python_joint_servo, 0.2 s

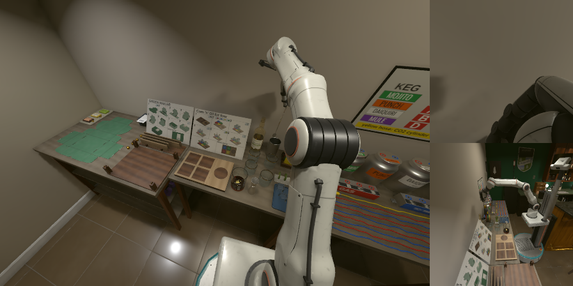R joints -8 30 56 -63 86 34, 788 -30 447, 4 -11 -99, 67 -73 11, 0, tips 21 58 176, 33 74 178, 9 77 178, -14 58 90, -30 56 81. Torso joints 566. Base. Camera 23 176 817, 70 17 -69, 24 -97 0
arm.servo_j([-0.132, 0.523, 0.970, -1.095, 1.498, 0.593])
arm.gripper.move(0.000)
arm.move_thumb(0.021, 0.058, 0.176)
arm.move_index(0.033, 0.074, 0.178)
arm.move_middle(0.009, 0.077, 0.178)
arm.move_ring(-0.014, 0.058, 0.090)
arm.move_little(-0.030, 0.056, 0.081)
torso.move(0.566)
base.move(0.000, 0.000, 0.000)

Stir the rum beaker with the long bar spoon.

arm.servo_j([-0.193, 0.409, 1.129, -1.129, 1.534, 0.660])
arm.move_thumb(0.022, 0.060, 0.175)
arm.move_index(0.033, 0.073, 0.177)
arm.move_ring(-0.014, 0.058, 0.089)
